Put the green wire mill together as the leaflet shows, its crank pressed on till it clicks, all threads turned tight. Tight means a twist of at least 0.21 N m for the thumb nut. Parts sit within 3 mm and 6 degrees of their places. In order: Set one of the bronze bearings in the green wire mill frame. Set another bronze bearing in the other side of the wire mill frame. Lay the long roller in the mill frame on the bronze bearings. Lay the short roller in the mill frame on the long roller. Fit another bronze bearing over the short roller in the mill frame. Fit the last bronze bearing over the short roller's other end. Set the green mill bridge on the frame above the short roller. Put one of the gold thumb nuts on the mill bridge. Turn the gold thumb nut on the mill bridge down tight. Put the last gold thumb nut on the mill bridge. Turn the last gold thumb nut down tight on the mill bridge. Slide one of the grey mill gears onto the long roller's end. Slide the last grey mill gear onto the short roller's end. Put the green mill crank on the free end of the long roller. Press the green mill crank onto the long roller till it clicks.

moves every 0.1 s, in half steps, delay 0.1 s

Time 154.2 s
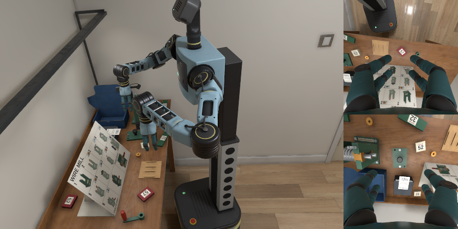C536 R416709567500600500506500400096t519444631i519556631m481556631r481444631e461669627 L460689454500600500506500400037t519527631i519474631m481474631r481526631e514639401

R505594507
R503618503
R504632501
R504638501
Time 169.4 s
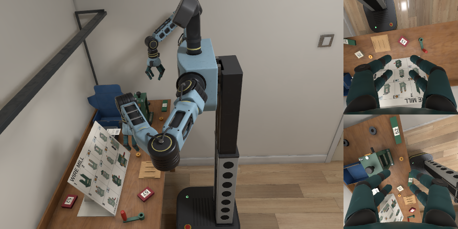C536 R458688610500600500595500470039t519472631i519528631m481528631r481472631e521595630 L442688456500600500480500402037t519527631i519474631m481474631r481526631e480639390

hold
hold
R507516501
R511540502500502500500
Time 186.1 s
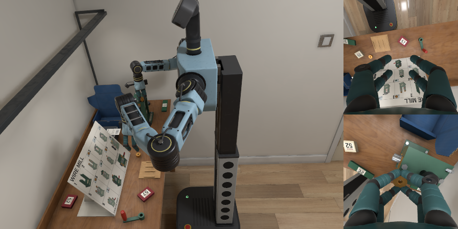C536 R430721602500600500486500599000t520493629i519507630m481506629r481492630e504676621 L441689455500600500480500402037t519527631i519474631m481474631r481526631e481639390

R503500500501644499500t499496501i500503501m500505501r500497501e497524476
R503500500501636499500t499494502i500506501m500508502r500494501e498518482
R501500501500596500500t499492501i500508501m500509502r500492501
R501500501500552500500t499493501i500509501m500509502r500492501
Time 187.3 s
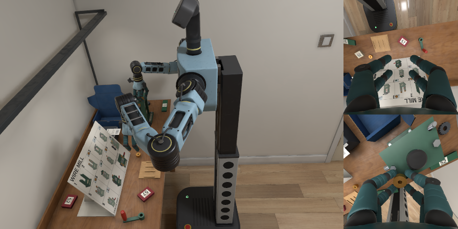C536 R430721602500600501548499588015t518484631i519516631m481516631r481484631e504679618 L442688455500600500480500402037t519527631i519474631m481474631r481526631e481639390

R503486500499358501500
R501490501499356501500
R501496501500356500500
R501498499500358500500
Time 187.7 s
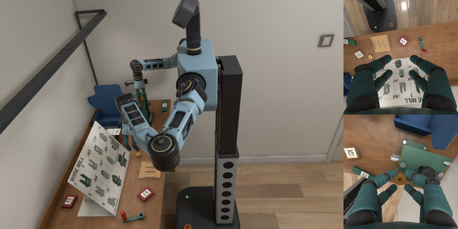C536 R430719602500600501469499595015t518484631i519515631m481516631r481484631e503672625 L441689455500600500480500402037t519527631i519474631m481474631r481526631e481639390

R501500499499358499500
R503498500499358499500
R503498500500356500500
R503498500499356501500
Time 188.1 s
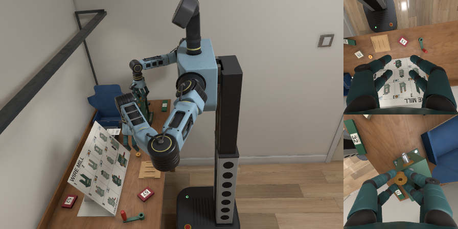C536 R430719602500600500409500541014t518484631i519515631m481516631r481484631e502665629 L441689455500600500480500402037t519527631i519474631m481474631r481526631e480639390

R503498500499356501500
R503500500500358500500
R501498499500358500500
R503500500500358500500
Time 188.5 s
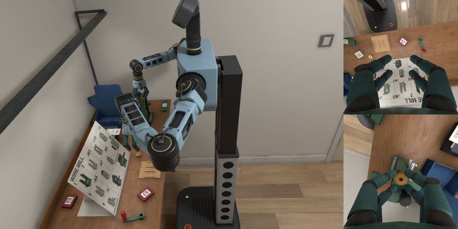C536 R430719602500600500408500460014t518484631i519515631m481516631r481484631e501660632 L442688455500600500480500402037t519527631i519474631m481474631r481526631e481639390

R503498500500356500500
R503500500500356500500
R501498499500356500500
R503498500500356500500
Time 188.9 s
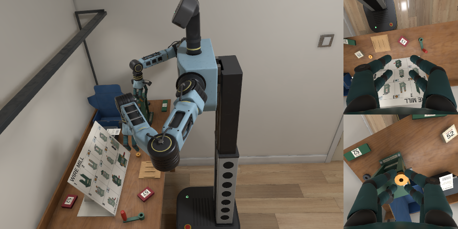C536 R430719602500600500468500405014t518484631i519515631m481516631r481484631e500656633 L441688455500600500480500402037t519527631i519474631m481474631r481526631e481639390

R503500500500356500500
R501500501500358500500
R500504500500358500500
R501506499500358500500
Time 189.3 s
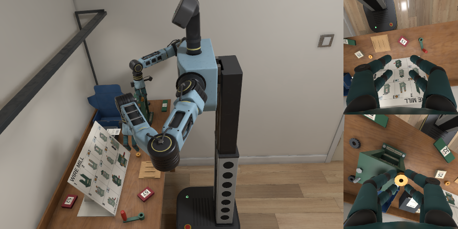C536 R430720602500600500557500418014t518484631i519515631m481516631r481484631e499654634 L442688455500600500480500402037t519527631i519474631m481474631r481526631e481639390

R501510499499356501500t500505500i500495500m500495500r500505500
R503510500499356501500
R503508500499406501500t500502500i500498500m500497500r500503500
R503504500501494501500t500505498i500492497m500492497r500508497
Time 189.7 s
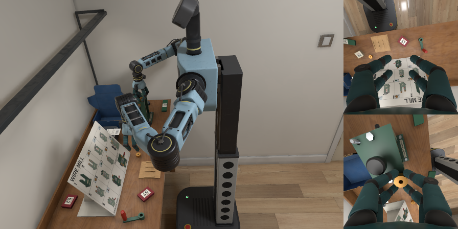C536 R430721602501600499597499476007t518488631i519512631m481512631r481487632e498653634 L442688455500600500480500402037t519527631i519474631m481474631r481526631e481639390

R503502500501578501500t500509495i500486493m500486493r500515492
R503500500500624500500t500507497i500489495m500489495r500512495
R503500500500640500500t500506497i500490495m500488494r500512494
R501498501500642500500t500508496i500486493m500484492r500516492
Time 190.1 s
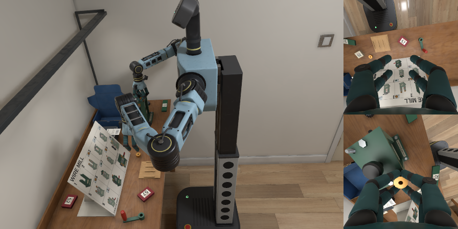C536 R430722602500600500581500442000t519492629i519507629m481510630r481491630e499653634 L441689455500600500480500402037t519527631i519474631m481474631r481526631e481639390

R501498501500644500500t500511494i500481489m500479488r500521488
R501498501500644500500t500513494i500479488m500477487r500524487
R501496501500644500500m500478488
R501496501500644500500m500480489r500521488
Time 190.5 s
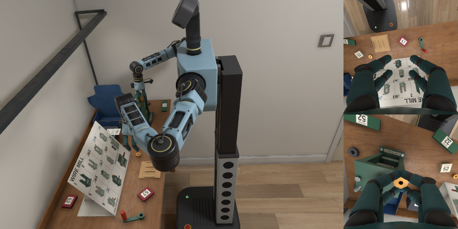C536 R430722602500600500512500401000t520497627i519505628m481506628r481494629e499655634 L441689455500600500480500402037t519527631i519474631m481474631r481526631e481639390

R503496503500644500500t499508497i500483491m500483491r500517491
R503496503500644500500t499505498i500486493m500487494r500514493
R503496503500644500500t499503499i500489495m500490496r500510495
R504498501500644500500t499500500i500493497m500493497r500507497
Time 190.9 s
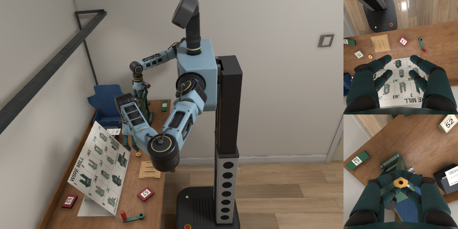C536 R430722602500600500427500432000t520497628i519506629m481506629r481495629e500659632 L441689455500600500480500402037t519527631i519474631m481474631r481526631e481639390

R503498503500644500500t499499501i500495499m500496499r500504499
R503498503500644500500t499498501i500497499m500498499r500502499
R503498503500644500500t499498501i500499500m500499500r500501500e508534483
R503500503500644500500t499497501m500499500r500501500
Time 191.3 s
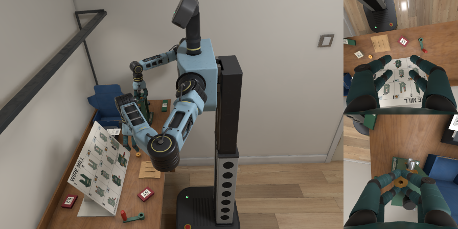C536 R430722602500600500400500498000t520495629i519507630m481507630r481493630e501661631 L441689455500600500480500402037t519527631i519474631m481474631r481526631e481639390

R503500503500642500500i500501500m500501500r500499500
R504500501500642500500t499497501m500501500
R504500501500644500500
R504500501500644500500i500502500
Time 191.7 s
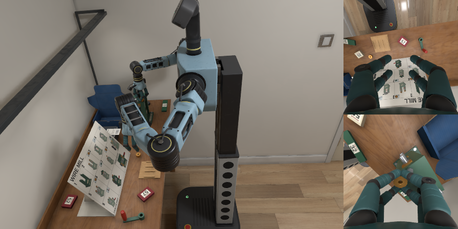C536 R430722602500600500431500572000t520493629i519507630m481507630r481492630e503667628 L441689455500600500480500402037t519527631i519474631m481474631r481526631e481639390

R504500501500644500500m500502501r500499500
R504500501500644500500t499498501i500502501
R503500500501644499500t499497501i500502501
R503500500501644499500t499495501i500505501m500505501r500497501
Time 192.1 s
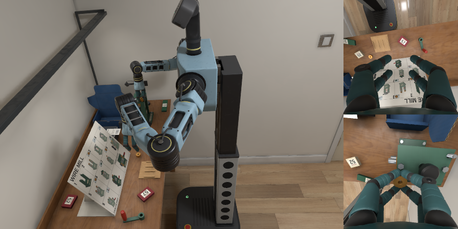C536 R430722602500600500507500600000t520493630i519507630m481507630r481491630e504675622 L441689455500600500480500402037t519527631i519474631m481474631r481526631e481639390

R503498500501594499500t499493501i500508501m500508501r500494501
R501494501501504501500t499493501m500509501r500493501
R501490501501422501500t499494501i500509502m500509502r500493501
R501486501501374501500i500506501r500495500
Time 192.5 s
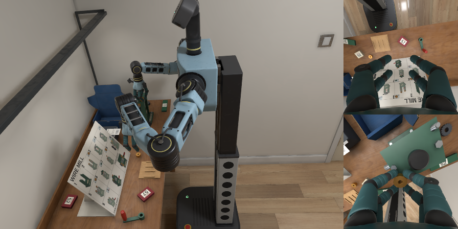C536 R430721602500600500546500589011t519486631i519513631m481513631r481486631e504680617 L441689455500600500480500402037t519527631i519474631m481474631r481526631e480639390

R503486500500360500500t500499500i500502500m500502500r500498500
R503490500500356500500i500501500r500500499
R501496499499356499500m500499500r500501500
R503498500499358499500
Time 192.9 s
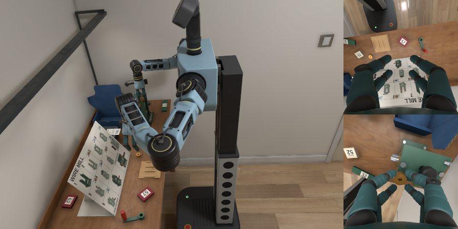C536 R430720602500600501459499591016t519484631i519516631m481516631r481484631e503671625 L441689455500600500480500402037t519527631i519474631m481474631r481526631e480639390

R503498500499358499500
R503498500499358501500
R503498500499356501500
R503500500499356501500
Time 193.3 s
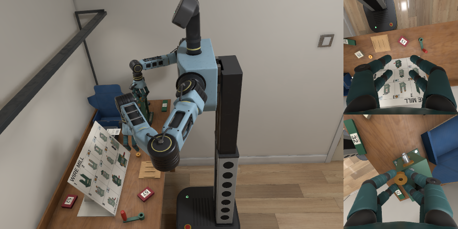C536 R430720602500600501409499541016t519484631i519516631m481515631r481484631e502666629 L441689455500600500480500402037t519527631i519474631m481474631r481526631e481639390

R501498501500356500500
R501500501500358500500
R501498501500358500500
R503500500500356500500
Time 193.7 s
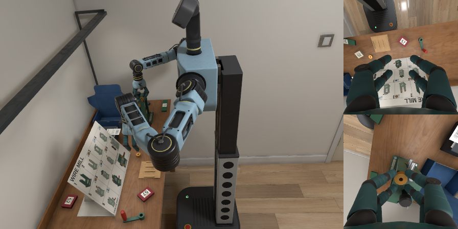C536 R430720602499600500408500460016t519484631i519516631m481515631r481484631e501660632 L441689455500600500480500402037t519527631i519474631m481474631r481526631e481639390

R501498499500356500500
R501498499500356500500
R501498499500358500500
R503500500500358500500
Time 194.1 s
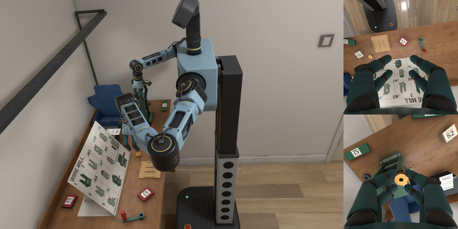C536 R430720602500600500468500405016t519484631i519516631m481515631r481484631e500657633 L442688455500600500480500402037t519527631i519474631m481474631r481526631e480639390

R503500500500356500500
R503500500500356500500
R503502500500356500500
R503506500500356500500
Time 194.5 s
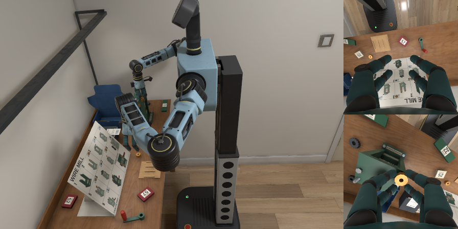C536 R430720602500600500548500412016t519484631i519516631m481515631r481484631e499654634 L441688455500600500480500402037t519527631i519474631m481474631r481526631e481639390

R501510499500356500500t500505500i500495500m500495500r500505500
R501510499499356501500
R501508499499382501500t500504500
R503504500500426500500t500502499i500496498m500495498r500504498
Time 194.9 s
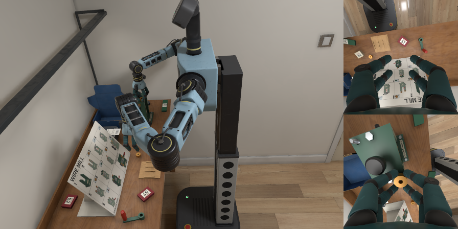C536 R430721602501600500597499477008t519488631i519513631m481512631r481488631e498653634 L442688455500600500480500402037t519527631i519474631m481474631r481526631e481639390

Rt500508496i500486493m500485493r500515493
Rt500513493i500479488m500479488r500522488
Ri500482490
Rt500509496i500487494m500484492r500516492
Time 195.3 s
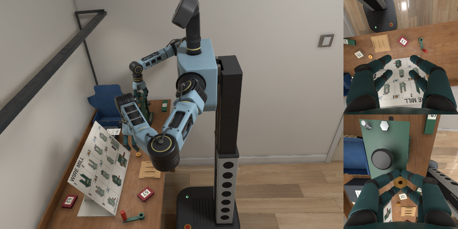C536 R430722602501600500600499499000t519492629i519507628m481507629r481492629e498653634 L441689455500600500480500402037t519527631i519474631m481474631r481526631e481639390

R501496501500508503500t499512494i500481490m500479488r500521488
R501496501500546503500t499514493i500478487m500476485r500524486
R501498501500592500500t499515492i500477486m500475484r500525485
R501498501500626500500
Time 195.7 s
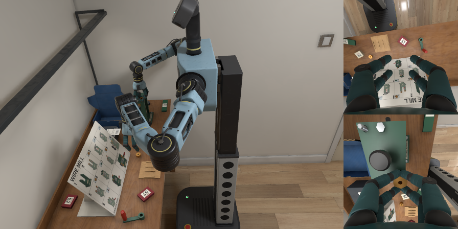C536 R430722602500600500598500478000t519496627i519504628m481506629r481494629e498653634 L442688455500600500480500402037t519527631i519474631m481474631r481526631e481639390

R501496501500640500500t499511494i500480488m500477486r500523486
R501496501500644500500t499508496i500483490m500479488r500520488
R501496501500644500500t499506497i500485492m500481490r500518490
R502496504501646499500t499505498i500487493m500483491r500516491
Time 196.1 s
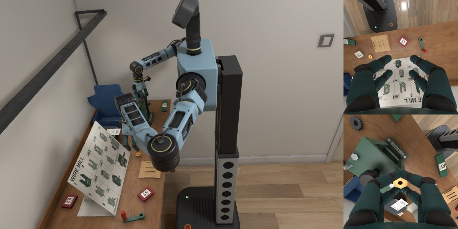C536 R430722602500600499560500420000t520497627i519504628m481506629r481494629e499654634 L441689455500600500480500402037t519527631i519474631m481474631r481526631e481639390

R503496503501646499500i500488494m500484492r500515493
R503498503501646499500t499504499i500489495m500486493r500513494
R503498503500646500500t499503500i500491496m500488495r500511495
R503498503500646500500t499501500i500493497m500491496r500509496
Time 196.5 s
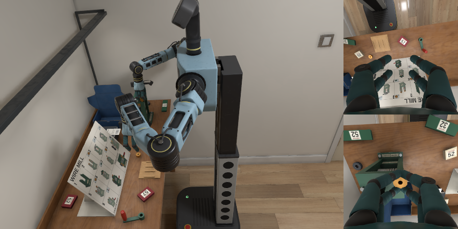C536 R430722602500600500481500402000t520496628i519505629m481506629r481493629e500656633 L441689455500600500480500402037t519527631i519474631m481474631r481526631e481639390

R503498503500644500500t499500501i500496499m500494498r500506498
R503498503500644500500t499498501i500498499m500496498r500504499
R503500503500644500500t499497501i500499500m500498499r500502499
R503500503500646500500i500500501m500499499r500501499
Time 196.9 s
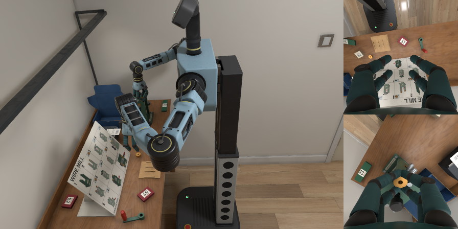C536 R430722602500600500415500447000t520495629i519506629m481507630r481493630e500659632 L441689455500600500480500402037t519527631i519474631m481474631r481526631e481639390

R503500503500646500500t499497502i500501501m500499500e508534483
R506500503500646500500t499497501r500501500
R506500503500644500500i500502500m500500501r500500501
R504500501500644500500t499497501
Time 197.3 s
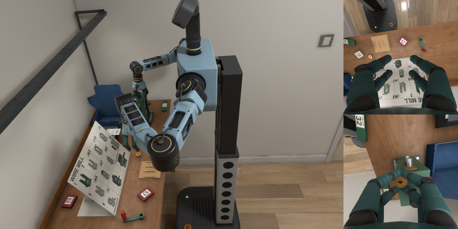C536 R430722602500600500404500528000t520494629i519506630m481508630r481492630e502664630 L441689455500600500480500402037t519527631i519474631m481474631r481526631e481639390

R504500501500644500500r500499500
R504500501500644500500i500503501m500501500
R504500501500644500500t499497501
R504500501500644500500
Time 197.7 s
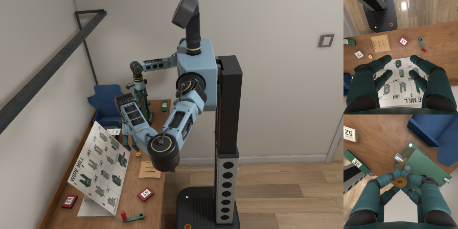C536 R430722602500600500457500590000t520494629i519506630m481508631r481491631e503670626 L441689455500600500480500402037t519527631i519474631m481474631r481526631e481639390

R504500498500644500500t499497501
R504502498500642500500t499496501i500504501m500502500r500499500
R504500498500628500500t499493501i500507501m500504500r500496500
R501498499500550500500t499492501i500508501m500506500r500494500
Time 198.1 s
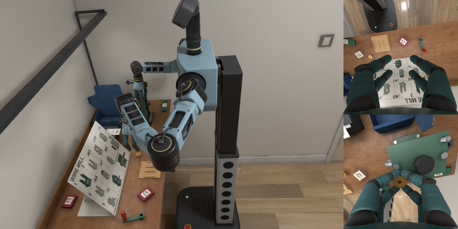C536 R430722602500600500537500593000t520492630i519508630m481510631r481490631e504678619 L442688455500600500480500402037t519527631i519474631m481474631r481526631e481639390

R501494499500462500500t499493501i500507501
R499488499500392500500t499494501r500493501
R500484497501364501500t499495501r500494501
R501486499501358501500t499498501r500497501
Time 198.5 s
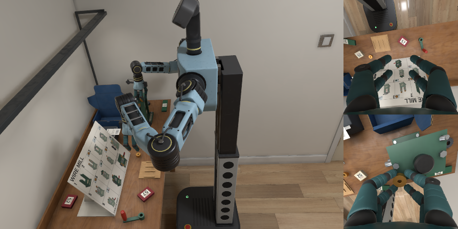C536 R430721602500600500510500599015t519484631i519515631m481515631r481484631e504677620 L441689455500600500480500402037t519527631i519474631m481474631r481526631e480639390

R503492500500356500500t500501500r500500501
R503498500500356500500r500501500
R501498501499356499500
R503500500500356500500
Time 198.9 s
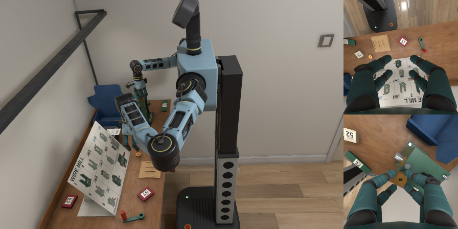C536 R430720602500600501441499581015t519484631i519516631m481515631r481484631e503671625 L442688455500600500480500402037t519527631i519474631m481474631r481526631e481639390

R503498500499358499500
R503498500499358501500
R503498500497358500500
R501498501499356501500
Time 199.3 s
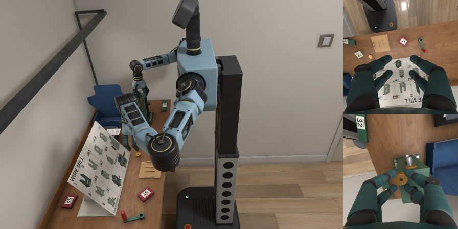C536 R430720602500600500400500501015t519484631i519516631m481515631r481484631e502663630 L441689455500600500480500402037t519527631i519474631m481474631r481526631e480639390

R503500500500356500500
R501500499500356500500
R501498499500358500500
R501498499500358500500
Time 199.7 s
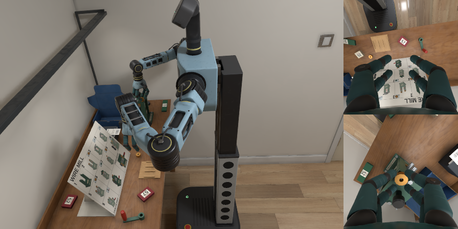C536 R430720602500600500425500434015t519484631i519516631m481515631r481484631e501659632 L442688455500600500480500402037t519527631i519474631m481474631r481526631e480639390

R503498500500356500500
R503498500500356500500
R501498501500356500500
R503500500500358500500
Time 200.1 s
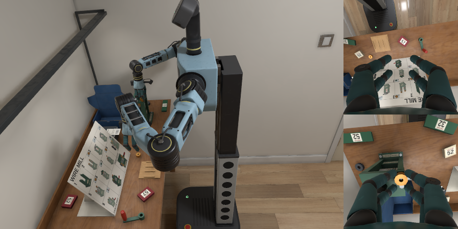C536 R430720602500600500499500400015t519484631i519516631m481515631r481484631e500656633 L442688455500600500480500402037t519527631i519474631m481474631r481526631e480639390

R501502499499356501500
R503506500499356501500
R503508500500356500500t500505500i500495500m500495500r500505500
R503510500501358501500
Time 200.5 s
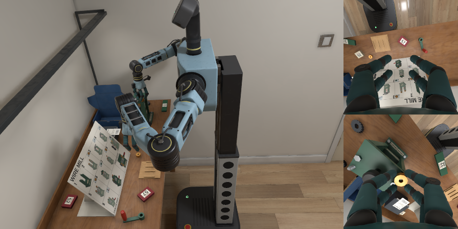C536 R430721602500600499573499432015t519484631i519516631m481515631r481484631e499654634 L441688455500600500480500402037t519527631i519474631m481474631r481526631e481639390

R501508499501372501500r500505500
R503506500500450500500t500503498i500494497m500494497r500506497
R503504500500538500500t500511495i500483492m500483492r500518492
R503502503500606500500t500511495i500482492
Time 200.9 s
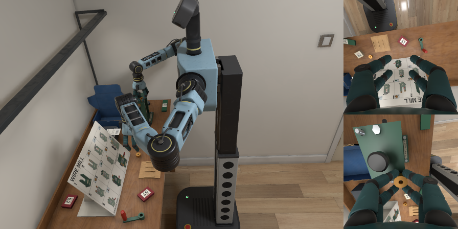C536 R430722602501600500598499482004t519490630i519510630m481510630r481489630e498653634 L441689455500600500480500402037t519527631i519474631m481474631r481526631e481639390

R501500501500634500500m500485493r500516493
R501498501500642500500t500511495i500482491m500481490r500519490
R501498501500644500500t499512494i500481489m500480489r500520489
R503498503500644500500t499511495i500482490m500481490r500519490
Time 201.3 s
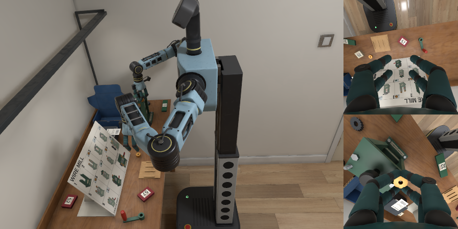C536 R430722602500600500551500414000t519493629i519506629m481507629r481493629e499655634 L441689455500600500480500402037t519527631i519474631m481474631r481526631e481639390

R503498503500644500500t499509496i500484492m500483492r500517492
R503498503500644500500t499508497i500486493m500485493r500514493
R503498503500644500500t499507497i500487494m500486494r500513494
R503498503500644500500t499505498i500489495m500488495r500511495
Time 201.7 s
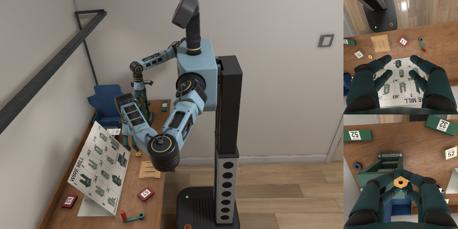C536 R430722602500600500481500402000t519493629i519507630m481508630r481493630e500656633 L441689455500600500480500402037t519527631i519474631m481474631r481526631e481639390

R503500503500644500500t499504498i500492496m500491496r500508496
R501500501500644500500t499502499i500494497m500493497r500506497
R503500503500644500500t500501500i500496498m500495498r500504498e506532484
R503500503500644500500m500496498r500504498
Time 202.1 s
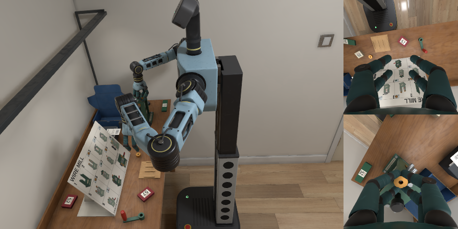C536 R430722602500600500414500448000t519492630i519508630m481509630r481492630e501659632 L442689455500600500480500402037t519527631i519474631m481474631r481526631e481639390

R503500503500644500500m500495498
R503500503500644500500t499502499
R503500503500644500500i500496498m500496498r500504498
R503500503500644500500i500497499m500496499r500503499
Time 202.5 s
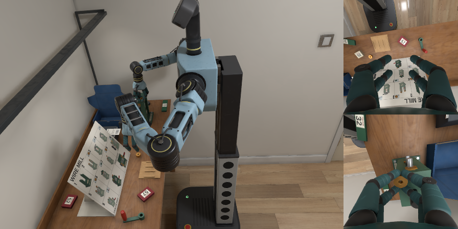C536 R430722602500600500408500538000t519492630i519508630m481509630r481492630e503666628 L441689455500600500480500402037t519527631i519474631m481474631r481526631e481639390

R503500503500642500500
R503498503500642500500t500503499i500494498m500494498r500506498
R504500501500644500500t500504498r500508496
R504500501500644500500r500507497
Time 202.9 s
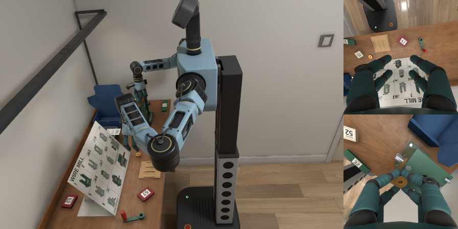C536 R430722602500600500456500590000t519491630i519508630m481508630r481491630e503671625 L441689455500600500480500402037t519527631i519474631m481474631r481526631e481639390

R504500501500644500500t499503499i500497499m500496499r500505498
R504498501500644500500t500501500i500499500m500499500r500501500
R503498500501636499500t500499500i500501500m500501500r500499500
R503500500501596499500t500497500i500503500m500503500r500497500
